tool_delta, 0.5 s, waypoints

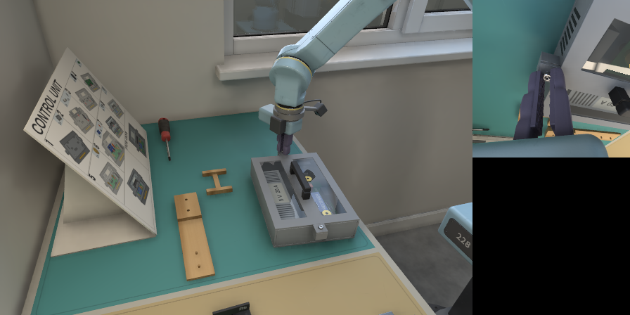R 120 426 661, 0 100 0, 64 0 -77, 7. Base. Camera 495, 0 57 82, 100 -1 0

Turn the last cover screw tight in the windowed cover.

R496498501500501636493 B500500500
